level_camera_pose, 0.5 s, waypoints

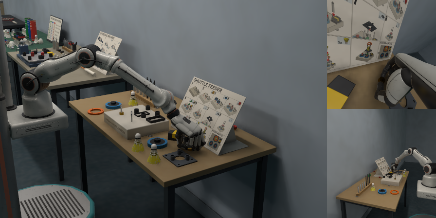R 129 878 1800, 0 100 0, 93 0 -37, 7, tips 25 45 154, 26 85 156, 9 62 102, -14 57 91, -30 56 82. Base. Camera 875, 0 35 94, 100 0 0
R532719700500600500593500463007t500500500i500500500m500500500r500500500l500500500 B500500500

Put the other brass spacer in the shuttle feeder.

R531715700500600500593500463000t500504499i500497499m500500492r500501492l500502493
